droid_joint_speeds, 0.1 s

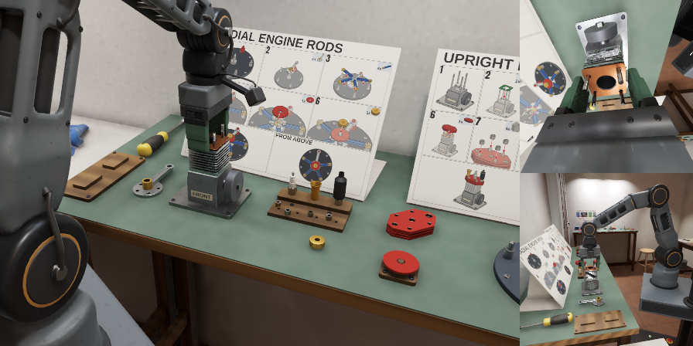R joints -26 15 105 0 60 -91, 439 189 133, 0 0 -100, -89 -46 0, 65. Torso joints 462. Base. Camera -5 -469 488, 57 66 -48, 76 -65 2

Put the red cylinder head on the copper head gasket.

[0.00, -0.05, -0.05, 0.00, 0.11, 0.00, 0.23, 0.001, 0.000, 0.000, 0.00]
